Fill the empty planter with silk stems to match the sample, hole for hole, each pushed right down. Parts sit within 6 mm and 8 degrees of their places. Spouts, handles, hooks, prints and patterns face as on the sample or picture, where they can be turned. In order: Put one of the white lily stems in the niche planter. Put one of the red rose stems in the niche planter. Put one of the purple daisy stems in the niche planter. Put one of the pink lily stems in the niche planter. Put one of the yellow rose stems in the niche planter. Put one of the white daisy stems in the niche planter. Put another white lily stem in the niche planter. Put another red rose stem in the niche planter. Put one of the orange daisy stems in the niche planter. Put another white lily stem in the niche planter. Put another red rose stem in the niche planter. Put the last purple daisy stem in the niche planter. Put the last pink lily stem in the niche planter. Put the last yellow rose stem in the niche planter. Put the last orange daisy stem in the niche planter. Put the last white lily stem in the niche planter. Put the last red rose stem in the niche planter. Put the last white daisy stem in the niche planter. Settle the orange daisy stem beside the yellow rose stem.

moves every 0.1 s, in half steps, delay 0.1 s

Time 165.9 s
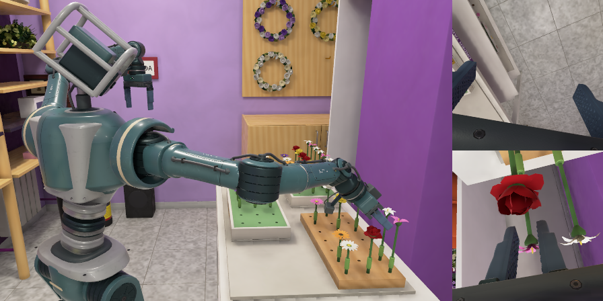C515 R615611462570571504494500600022e520558410 L415545572499600500416499554110e343509573

R538542505
R528530503
R516516501
R506508501
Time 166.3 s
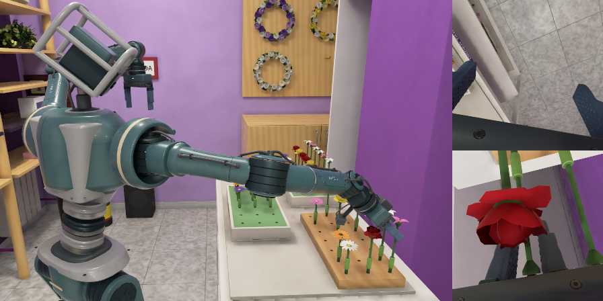C515 R623619462571571504494500600022e525558418 L415545572499600500416499554110e343509573

hold
hold
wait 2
R500500500500500500478
hold
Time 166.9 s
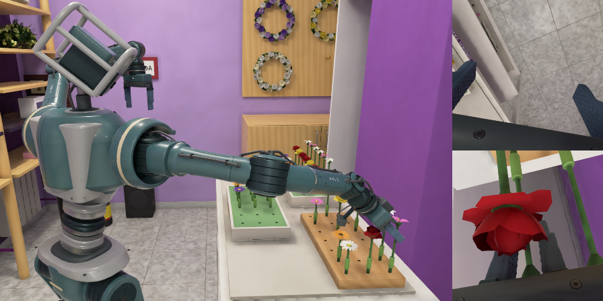C515 R623619462571571504494500600022e526558419 L415545572499600500416499554110e343509573

hold
hold
hold
hold
